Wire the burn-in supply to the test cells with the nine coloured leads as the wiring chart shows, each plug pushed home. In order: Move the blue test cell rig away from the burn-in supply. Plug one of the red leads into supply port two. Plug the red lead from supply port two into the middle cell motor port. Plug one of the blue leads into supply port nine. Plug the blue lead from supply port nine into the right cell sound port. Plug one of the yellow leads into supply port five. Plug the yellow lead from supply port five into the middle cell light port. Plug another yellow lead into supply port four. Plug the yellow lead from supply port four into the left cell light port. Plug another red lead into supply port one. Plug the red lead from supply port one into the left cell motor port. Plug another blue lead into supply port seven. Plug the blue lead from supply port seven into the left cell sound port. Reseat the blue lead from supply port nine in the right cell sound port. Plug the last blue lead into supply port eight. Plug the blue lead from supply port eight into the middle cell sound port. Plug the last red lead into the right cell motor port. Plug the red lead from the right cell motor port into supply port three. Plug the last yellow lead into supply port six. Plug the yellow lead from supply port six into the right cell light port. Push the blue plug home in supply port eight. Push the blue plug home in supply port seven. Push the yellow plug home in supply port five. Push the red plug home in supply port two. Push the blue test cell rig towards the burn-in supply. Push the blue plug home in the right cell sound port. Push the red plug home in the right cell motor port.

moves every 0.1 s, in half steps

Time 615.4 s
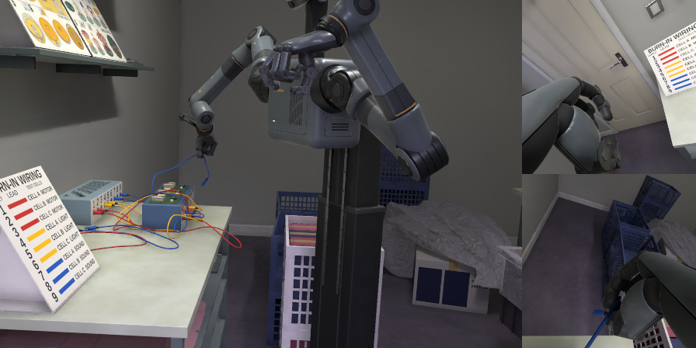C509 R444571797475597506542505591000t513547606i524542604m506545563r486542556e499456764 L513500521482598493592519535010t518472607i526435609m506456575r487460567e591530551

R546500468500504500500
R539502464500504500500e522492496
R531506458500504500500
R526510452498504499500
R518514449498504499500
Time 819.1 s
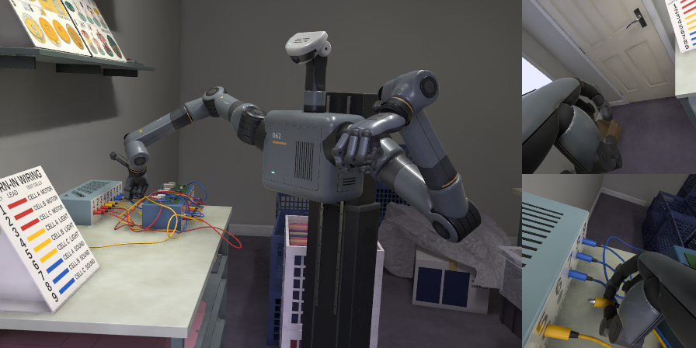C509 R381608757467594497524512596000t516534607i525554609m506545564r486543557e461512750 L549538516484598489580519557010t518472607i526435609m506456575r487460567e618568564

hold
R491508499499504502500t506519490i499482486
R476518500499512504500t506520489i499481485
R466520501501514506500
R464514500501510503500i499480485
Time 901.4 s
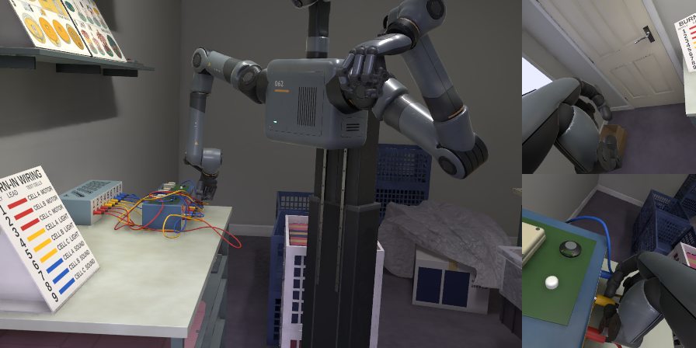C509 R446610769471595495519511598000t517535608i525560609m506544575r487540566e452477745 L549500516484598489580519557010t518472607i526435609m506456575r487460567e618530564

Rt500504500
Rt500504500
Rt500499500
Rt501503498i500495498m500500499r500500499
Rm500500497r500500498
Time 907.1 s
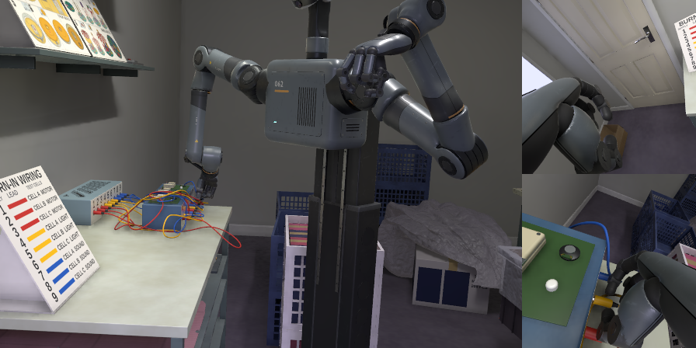C509 R446609769471595495518511598009t517529608i525564609m506544575r487540567e453475746 L549500516484598489580519557010t518472607i526435609m506456575r487460567e618531564

R499512502
hold
hold
Rt500502500i500498500
Rt500505500i500496500
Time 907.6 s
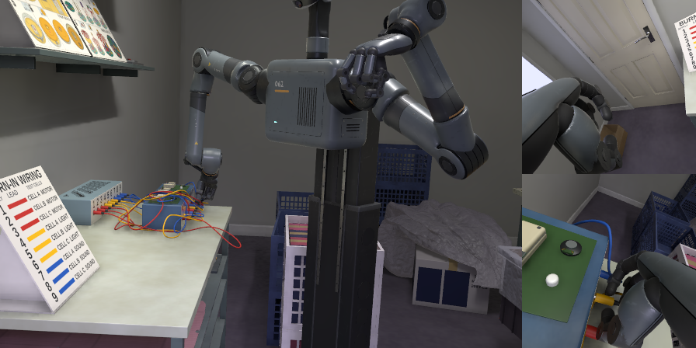C509 R446610769471596495518510598008t518529608i525562609m506544575r487540567e452477745 L549500516484598489580519557010t518472607i526435609m506456575r487460567e618531564

Ri500496501
Ri500498501
Rt499503500i500502500
hold
R498502499t499503500
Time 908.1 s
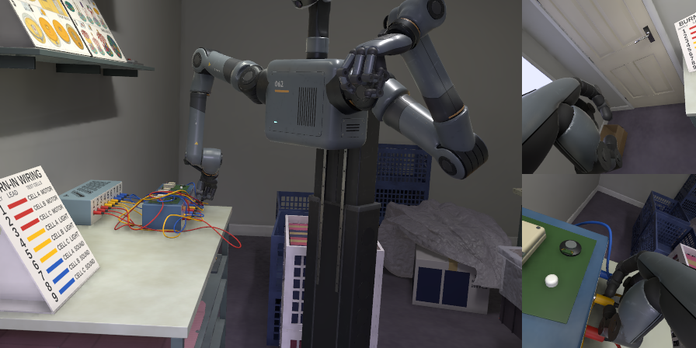C509 R446610769471596495518511598001t517534608i525560608m506544575r487540567e452477745 L549500516484598489580519557010t518472607i526435609m506456575r487460567e618531564

Rt500504500
hold
Rt500504500
Rt500501500
Rt501503498i500496499m500500499r500500499
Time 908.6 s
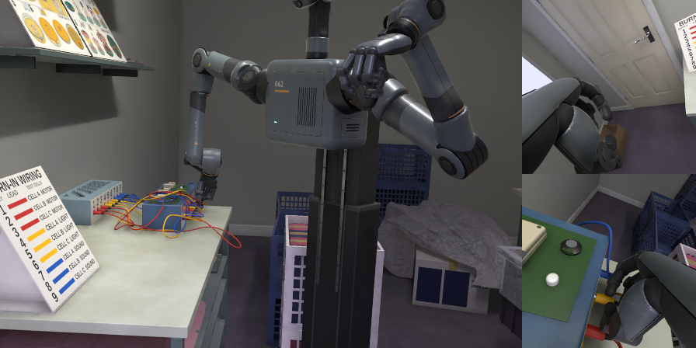C509 R446610769471596495518511598000t517538608i525561609m506544575r487540567e452477745 L549500516484598489580519557010t518472607i526435609m506456575r487460567e618531564

Rt501503497i500495498m500500497r500500497
Rt501504497
Rt501505497i500495497m500500497r500500497
Ri500494497m500500498r500501498
Rt501506497m500500498r500501498
Rt501507497i499493497m500500498
R497500498
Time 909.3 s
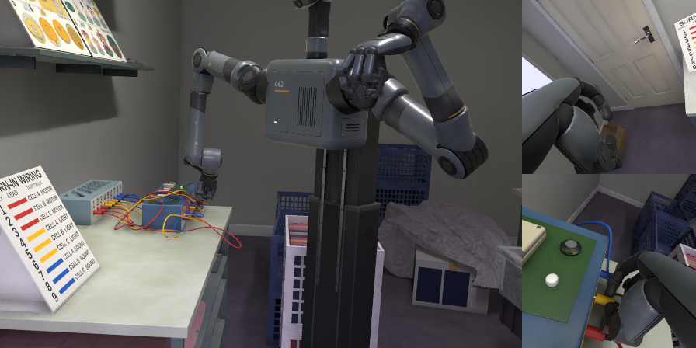C509 R446610769471596495518511598000t517538607i525560608m506544570r487541562e452477745 L549500516484598489580519557010t518472607i526435609m506456575r487460567e618531564

R492498497t501508496i499492496r500500499
R491498496
R489500495t502509495i499490495m500500499r500500499
R489500495
Rt503510495i499489494m500500498r500500499
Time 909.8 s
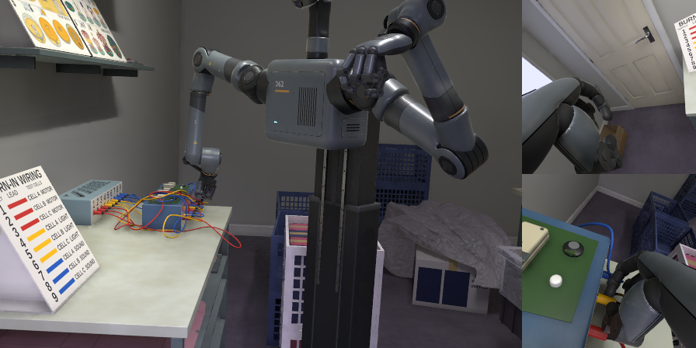C509 R445609769471596495518510598000t515539607i525560609m506544569r487541561e452476745 L549500516484598489580519557010t518472607i526435609m506456575r487460567e618531564

hold
Rt504511495i499487493r500500499
hold
Rt504512494i499486492m500500499r500501499
hold
R483500496t504513493i499484491r500501499
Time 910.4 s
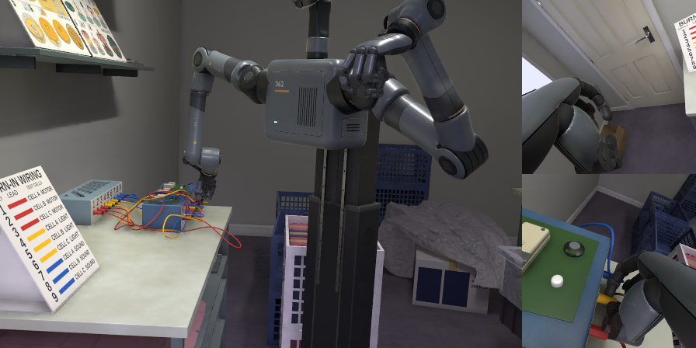C509 R445609769471596495518511598000t515540607i525561610m506544567r487542560e452476745 L549500516484598489580519557010t518472607i526435609m506456575r487460567e618531564

R476500496
R477502494t505514492i499483489m500500499r500500499
hold
R483500493t506514492i499482489r500500499
R483498493t506515491i499481488m500501499
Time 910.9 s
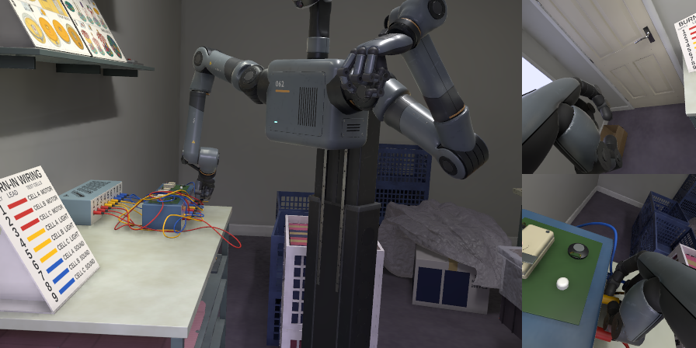C509 R444609769472596495519510598000t514541606i525561610m506544566r487542559e452476745 L550500516484598489580519557010t518472607i526435609m506456575r487460567e618531564

hold
Rt506516491i498480487r500500499
R485504494
R483508496t506517490i498479486m500500499
hold
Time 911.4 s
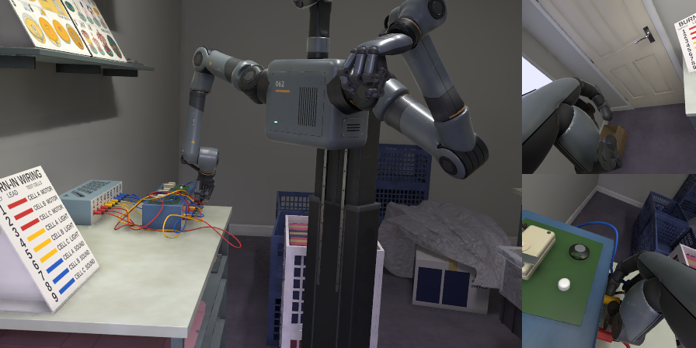C509 R443609769471596495519510598000t514541606i525561610m506545565r487542558e452476745 L550500516484598489580519557010t518472607i526435609m506456575r487460567e618530564

Rt507518489i498478485r500501499
R485502494
hold
R492502497
R499502502m500500499
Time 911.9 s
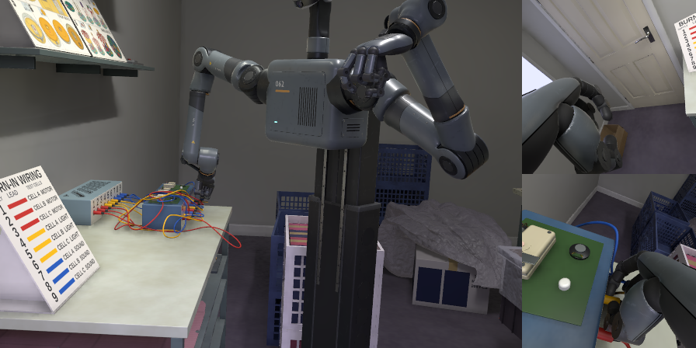C509 R443609769471596495519510598000t514541606i525561610m506545564r486543557e452476745 L550500516484598489580519557010t518472607i526435609m506456575r487460567e618531564

R500502500t506512493i499483489m500500502r500499502
R500502500t504500498i499492495m500499507r500498506
Rt503492501i500499498r500498506 L497498501
Rt503490501i500500499m500500506r500499505
R498502499t502491501m500500505r500499505
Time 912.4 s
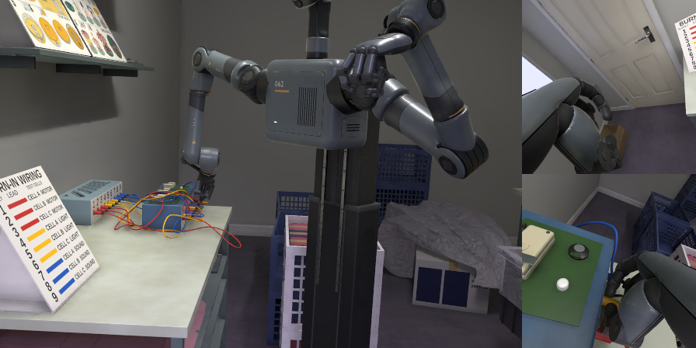C509 R443609769471596495518511598000t517536607i525560609m506544571r487541563e452476745 L549500516484598489580519557010t518472607i526435609m506456575r487460567e618530564

Rt501493501m500500504
Rt501495501i500501500
R500500500t500495501i500504500r500500501
R502486501t500493500i501506500
R509470501i501507500
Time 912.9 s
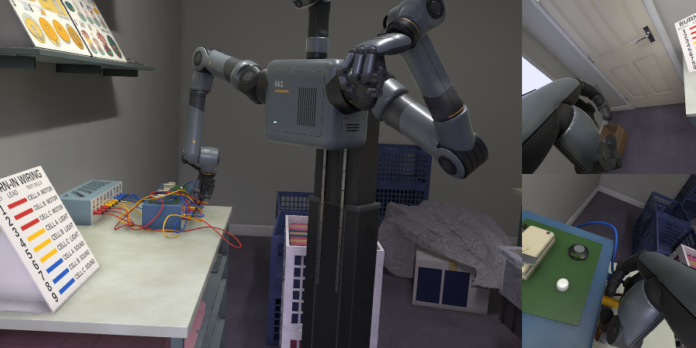C509 R444608769471596495518511598011t518527608i525563609m506544575r487540566e453475746 L549500516484598489580519557010t518472607i526435609m506456575r487460567e618530564

R530468501t499499500
R552472499t499503500i500502500 L503502499
R558476501i500499500
R552482502i500498500
R529490500i500498500 L500498500
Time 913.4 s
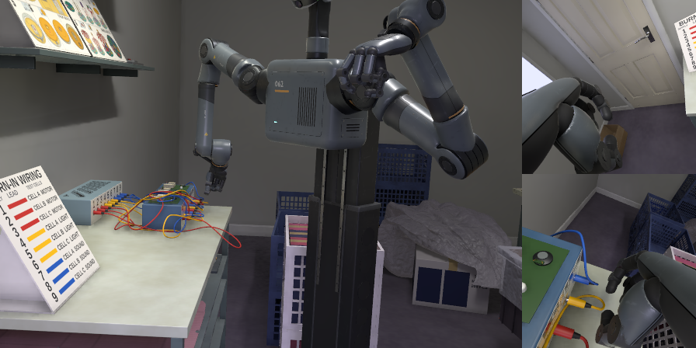C509 R456601769471596495518511598012t517527608i526567609m506544575r487540566e458468746 L549500516484598489580519557010t518472607i526435609m506456575r487460567e618531564

hold
hold
hold
hold
hold
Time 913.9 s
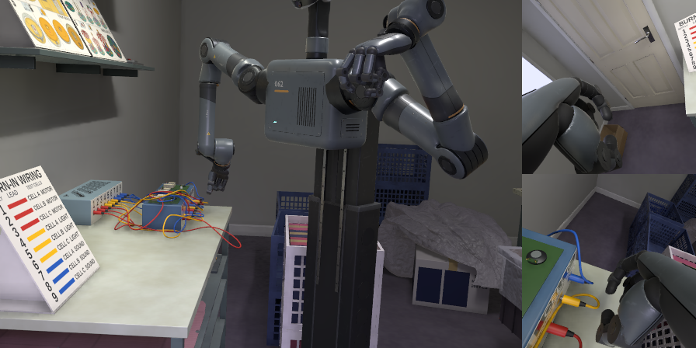C509 R456601769471596495518511598011t517527608i526565609m506544575r487540566e458468746 L549500516484598489580519557010t518472607i526435609m506456575r487460567e618530564

R484506501t500499500
R468512500t501502499i500497499m500500499r500500499
R460514499499502502500t500501500i500499500m500500501r500500501
R460516499t501502499i500498499m500500499r500500499
R470518501t501506498i500495498m500500497r500500498
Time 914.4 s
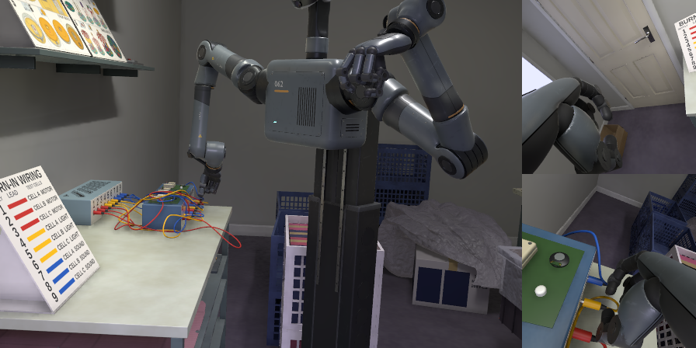C509 R448604769470595495519511598009t518529607i525564608m506544575r487540566e456470746 L549500516484598489580519557010t518472607i526435609m506456575r487460567e618530564

R480520501t500501500i500499500m500500499r500500501
R488520499t500502500i500497500m500500499r500500499
R494518498t499497502i500503502m500500502r500500502
R497518501t499498501
R500518500r500500501
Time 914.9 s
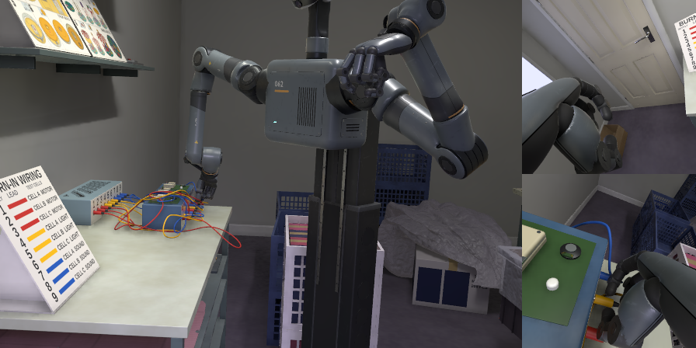C509 R446609769470595495519511598008t517529608i525563609m506544574r487540567e453476746 L549500516484598489580519557010t518472607i526435609m506456575r487460567e618530564

R500510500t500499500i500502501m500500501
hold
Rt500503500i500498501
Rt500505500i500495500
hold
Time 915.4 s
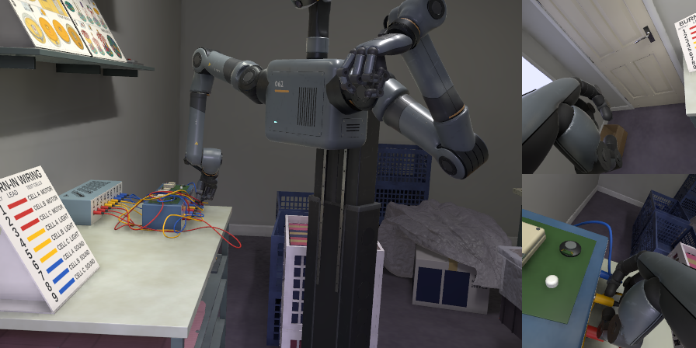C509 R446610769470595495519511598004t517532608i525560609m506544575r487540567e452477745 L549500516484598489580519557010t518472607i526435609m506456575r487460567e618530564

Ri500495500
Rt500503500i500501500
Ri500501500
Rt500503500
Rt500504500
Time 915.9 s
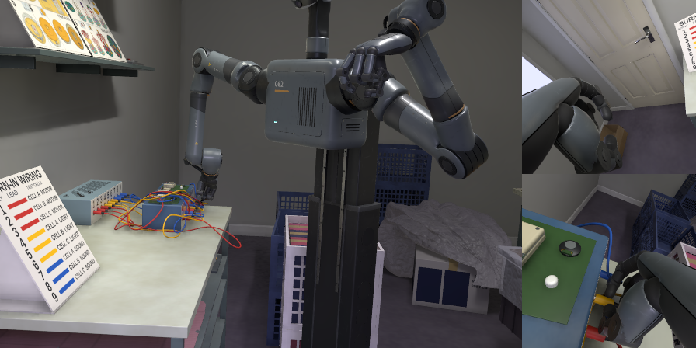C509 R446610769470595495519511598000t518536608i525559609m506544575r487540567e452477745 L549500516484598489580519557010t518472607i526435609m506456575r487460567e618530564

Rt500501500
Rt500503498i499496498m500500499r500500499
Rm500500498r500500498
Rm500500497
Ri500495498r500500498
Rt501504498m500500498r500500498
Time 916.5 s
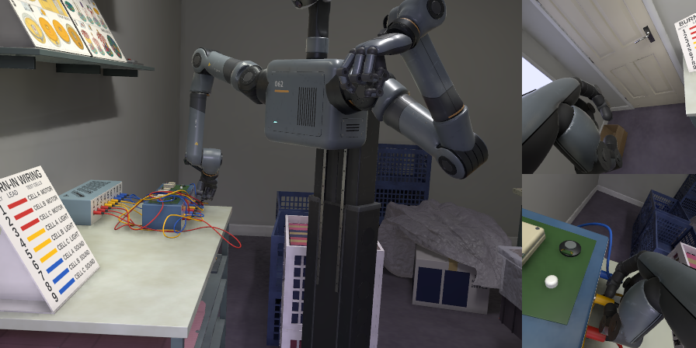C509 R446610769470595495519511598000t517536607i525558609m506544572r487540564e452477745 L549500516484598489580519557010t518472607i526435609m506456575r487460567e618530564

Ri500494498m500500498
Rt501505498i500494497r500501498
R497500498t501506497i500493496m500500498
R495498497t501507497r500501498
R491498496i499492496m500500498r500500498
R487498494t501508496i499491495
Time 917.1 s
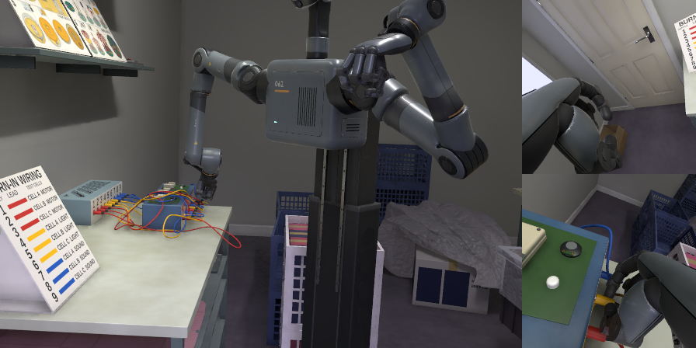C509 R445610769471595495519511598000t517537607i525558609m506544569r487541561e452477745 L549500516484598489580519557010t518472607i526435609m506456575r487460567e618530564

Rt502508496
Rt502509496i499490494m500500499
Ri499489494
Rt503510495
Rt503511495i499488493
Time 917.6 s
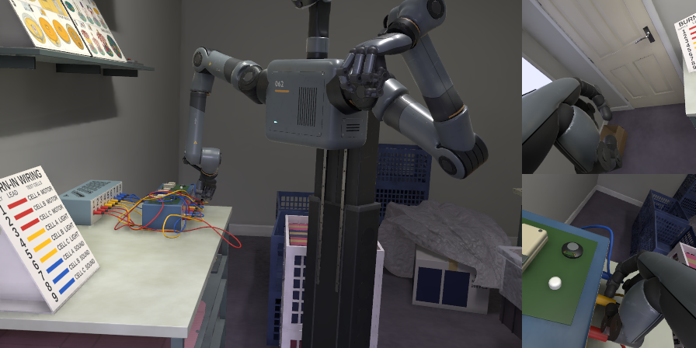C509 R445609769471595495519511598000t516537607i525559609m506544568r487541561e452476746 L549500516484598489580519557010t518472607i526435609m506456575r487460567e618530564

R491502496
R492500497t503512494i499486492m500500499r500501499
R489500498
R483500496t504513493i499485491
R476500493
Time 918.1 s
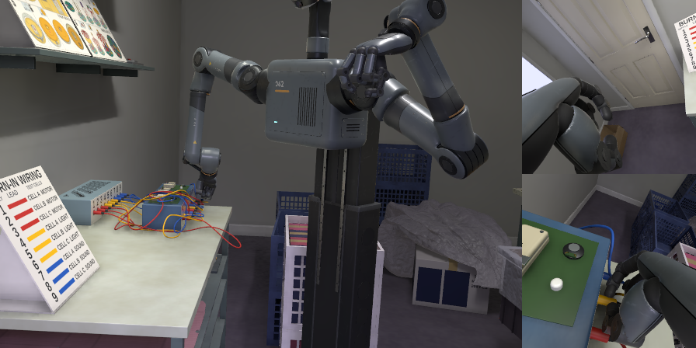C509 R444609769471596495519511598000t515539606i525559610m506544567r487542560e452476745 L549500516484598489580519557010t518472607i526435609m506456575r487460567e618530564

R476500493t505513493i499484490m500500499r500500499
Rt505514493i499483489
R483498493
R482496490t505515492i498482488r500500499
hold
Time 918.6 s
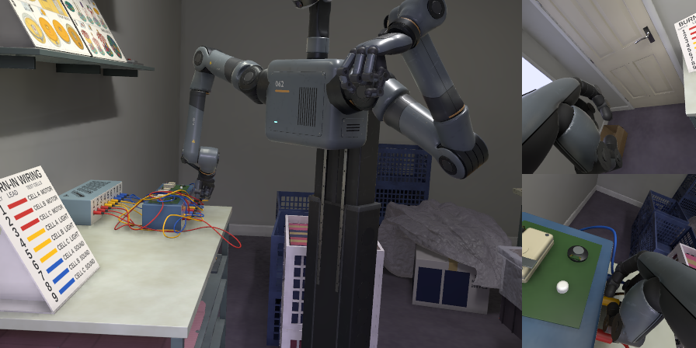C509 R443609769471596495520511597000t514540607i525559610m506544566r487542559e453476746 L549500516484598489580519557010t518472607i526435609m506456575r487460567e618530564

R484500491t506516491i498480487m500501499
R485504494
R483510496t506517490i498479486m500501498r500501499
hold
Rt507518489i498478485
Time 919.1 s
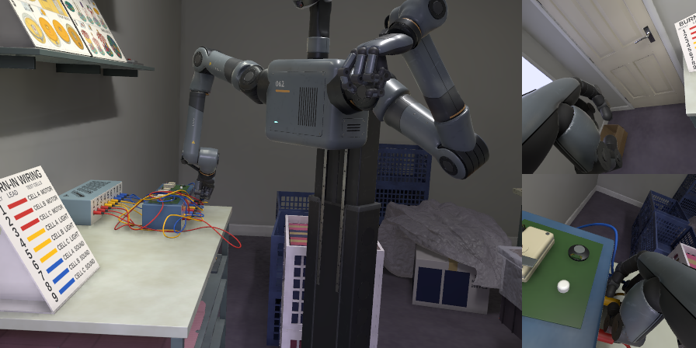C509 R443609769471595495519511598000t513540607i525559610m506545564r486543557e452476745 L550500516484598489580519557010t518472607i526435609m506456575r487460567e618530564

R483502493
R485500494
R492500497
R503502499r500500499
R504502501t506513492i499483488m500499502r500499501
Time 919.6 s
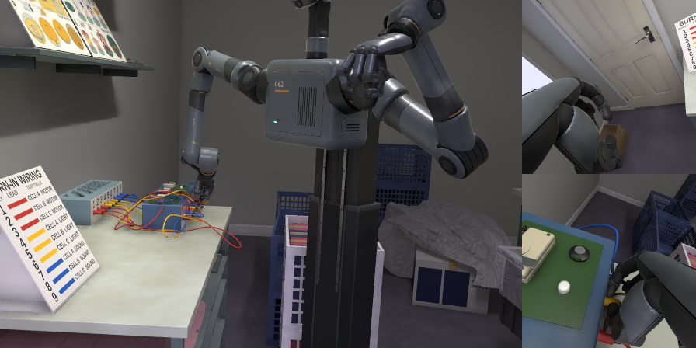C509 R443609769470595495519511598000t514539607i525559611m506545564r486543557e452476745 L549500516484598489580519557010t518472607i526435609m506456575r487460567e618530564

Rt505502498i500493495m500500506r500499505
R503502499t503494500i500501498m500498509r500498509 L499500502
Rt503492501i500502499m500499508
Rt502493501i500503499m500500505r500499505
Rt501494501m500501503 L498500499
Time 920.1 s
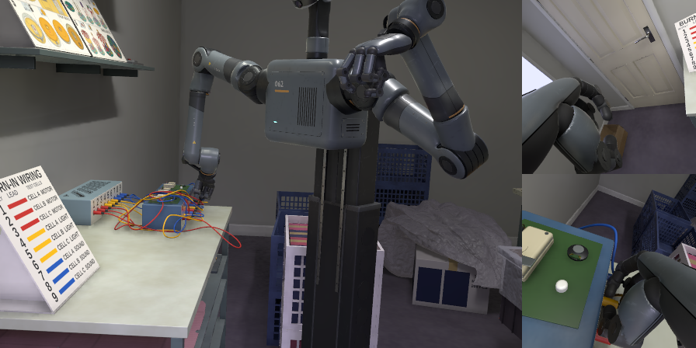C509 R443609769470595495518511598003t518533607i525560609m506544574r487541566e452476745 L549500516484598489580519557010t518472607i526435609m506456575r487460567e618530564

Rt501495501i500502500
R502498501t500495500i500504500m500500501
R503484502t500493500i500507500
R509470501t500495500 L502500501
R529468500t499499500 L503500499
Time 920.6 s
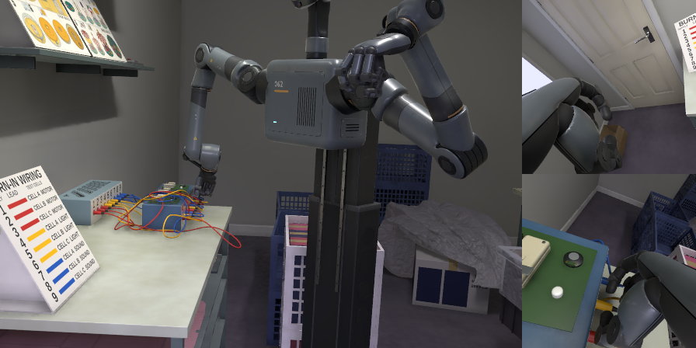C509 R445605769470595495518511598015t518525608i526567608m506544575r487541566e454473746 L549500516484598489580519557010t518472607i526435609m506456575r487460567e618530564

R552472499t500502500i500499500
R558476501e522478507
R550482501t500502500
R529492500
R511498502
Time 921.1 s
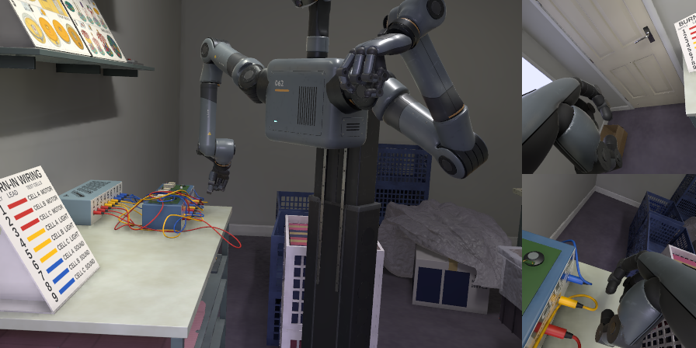C509 R457601770470595495519511598011t518528608i526565608m506544575r487541566e459468747 L549500516484598489580519557010t518472607i526435609m506456575r487460567e618530564

L500500500
hold
Ri500500501
hold
hold
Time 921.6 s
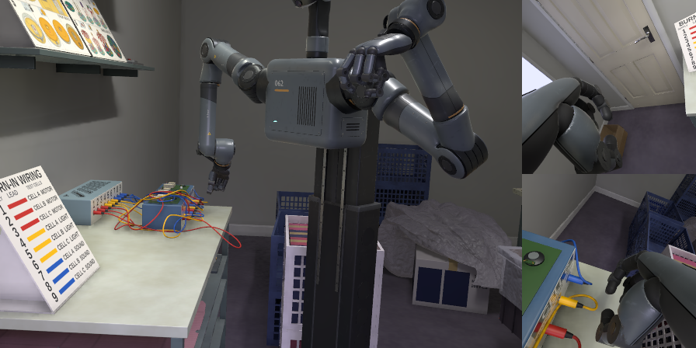C509 R457601769470595495519511598011t518528608i526566609m506544575r487541566e459468747 L549500516484598489580519557010t518472607i526435609m506456575r487460567e618530564

R481506499t500499500i500499500
R464510500t500502499i500497499m500500499r500500499
R455514498t500501500i500499500m500500499r500500501
R458516498t500502499i500498499r500499500
R467516499501498498500t500500501i500501500m500500501r500500501
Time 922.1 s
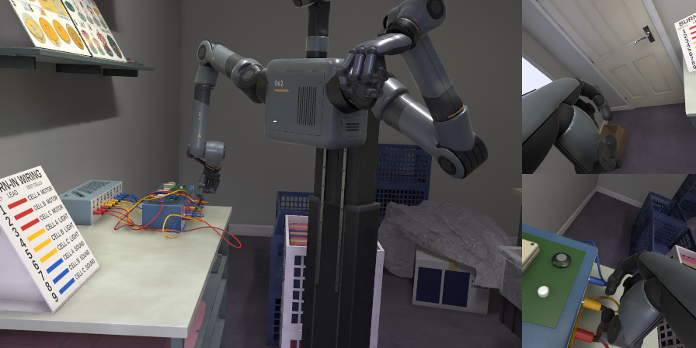C509 R447604769471595495518511598008t518529607i525564609m506544574r487540567e457470746 L549500516484598489580519557010t518472607i526435609m506456575r487460567e618530564

R480518501m500500501
R490518500500500500500t500499500i500501500
R496518499
R498518499
R498518499
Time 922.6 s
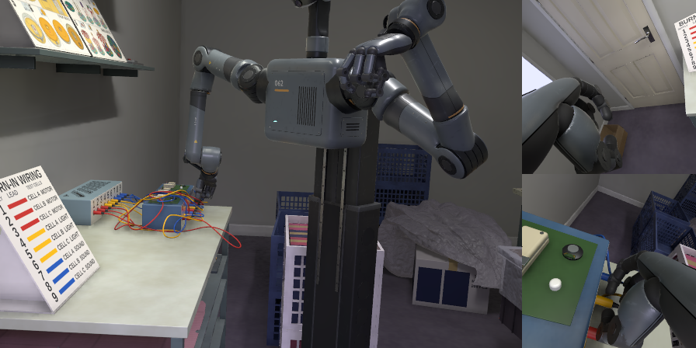C509 R445609769471596495518511598010t517528607i526564608m506544575r487540567e453475746 L549500516484598489580519557010t518472607i526435609m506456575r487460567e618530564

R499512502
Ri500500501
Ri500500501
Rt500502501i500498501
Rt500505500i500496500
